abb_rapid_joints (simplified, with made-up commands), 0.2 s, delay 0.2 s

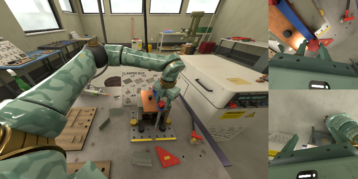R joints 48 119 -53 129 -101 83 -74, 267 -480 251, -1 0 -100, -91 42 1, 110. L joints 114 26 -106 93 -106 97 19, 509 107 267, 1 0 -100, -26 -96 0, 44. Torso joints 312. Base. Head 33 37. Camera 149 47 612, 67 44 -60, 55 -84 0
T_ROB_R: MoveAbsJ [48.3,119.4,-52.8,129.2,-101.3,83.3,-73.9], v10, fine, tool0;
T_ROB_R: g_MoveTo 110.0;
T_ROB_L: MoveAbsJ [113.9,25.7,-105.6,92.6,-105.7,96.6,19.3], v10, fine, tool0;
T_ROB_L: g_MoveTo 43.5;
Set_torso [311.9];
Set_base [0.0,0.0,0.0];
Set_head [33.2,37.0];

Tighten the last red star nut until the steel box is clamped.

T_ROB_R: MoveAbsJ [48.3,119.4,-52.9,129.3,-101.3,83.3,-73.9], v10, fine, tool0;
T_ROB_L: MoveAbsJ [115.8,25.0,-108.3,92.2,-102.6,94.7,-25.8], v60, fine, tool0;
T_ROB_L: g_MoveTo 30.1;
